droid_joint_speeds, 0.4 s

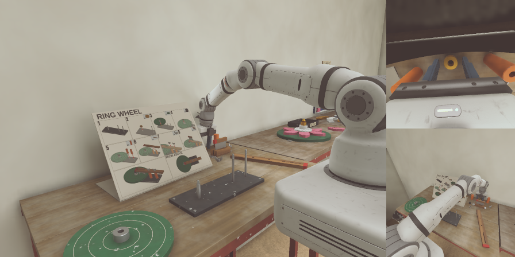R joints 11 75 43 3 55 -18, 820 -138 16, 14 2 -99, 9 -100 -1, 52. Torso joints 534. Base. Camera -136 612 370, 80 -57 -20, -59 -81 -3

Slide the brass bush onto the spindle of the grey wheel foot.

[0.00, 0.01, -0.02, 0.00, 0.01, 0.00, 0.92, 0.000, 0.000, 0.000, 0.000]
